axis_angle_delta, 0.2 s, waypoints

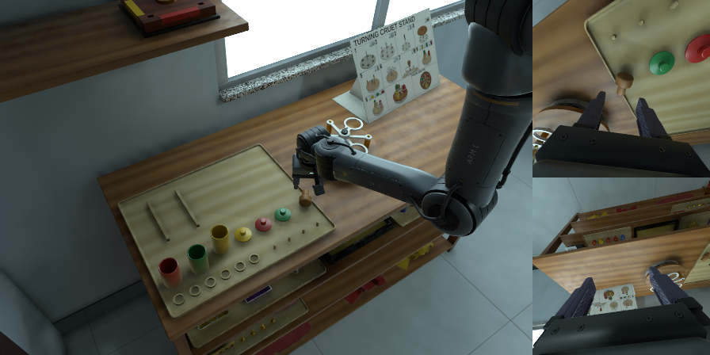R 287 -158 272, 40 14 -91, -34 94 0, 94. L 386 346 91, 24 -7 -97, 26 97 0, 54. Base. Camera -324 625 923, 67 -15 -73, -22 -98 0

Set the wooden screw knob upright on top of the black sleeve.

right position: 0.0 0.0 0.0
left position: -0.7 0.8 -0.9; rotation: -0.06 -0.26 -0.96 2.4
base: 0.0 0.0 0.0
